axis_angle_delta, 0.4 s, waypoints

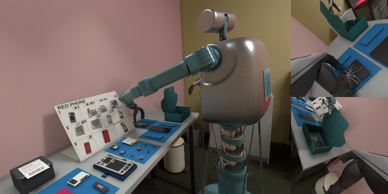R 390 -328 153, 0 0 -100, 81 59 0, 96, tips 15 -12 123, 21 106 124, 4 106 125. L 573 230 49, 0 -2 -100, -16 99 -2, 75, tips 15 -1 124, 21 -91 125, 4 -92 125. Base. Camera -271 951 433, 71 -68 -19, -70 -70 -9

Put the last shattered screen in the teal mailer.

right position: 0.0 0.0 0.0
left position: -0.2 0.0 -3.4; rotation: 0.52 -0.04 0.85 0.1; gripper: 7.9; thumb: 0.0 0.2 0.0; index: 0.0 -0.2 0.0; middle: 0.0 -0.3 0.0
base: 0.0 0.0 0.0
